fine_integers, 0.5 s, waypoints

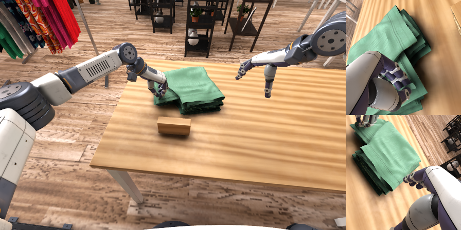R 516 -302 214, 0 0 -100, 87 50 0, 96, tips 15 -12 123, 21 104 125, 4 106 125, -13 107 121, -28 104 103. L 642 24 74, 0 0 -100, -13 99 0, 0, tips 16 -43 122, 21 -58 125, 4 -59 124, -12 -55 121, -28 -57 110. Base. Head -4 50. Camera 127 -6 541, 64 -4 -77, -7 -100 0
51620,-30218,21362,15765,27160,51,9600,1522,-1214,12300,2107,10414,12477,396,10574,12515,-1301,10699,12113,-2798,10381,10255,64158,2356,7428,-2086,31337,18,37,1553,-4279,12191,2088,-5763,12458,389,-5868,12431,-1223,-5527,12141,-2771,-5739,10960,0,0,0,-700,8720

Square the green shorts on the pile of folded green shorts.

51617,-30205,21365,15765,27158,48,9567,1515,-1212,12337,2106,10524,12437,398,10544,12511,-1295,10695,12117,-2805,10392,10257,64046,3245,7204,-2083,31348,13,2611,1528,-2591,12447,2088,-6803,12545,386,-6796,12531,-1225,-7172,12131,-2762,-7060,10964,-1,-6,-3,-700,8720
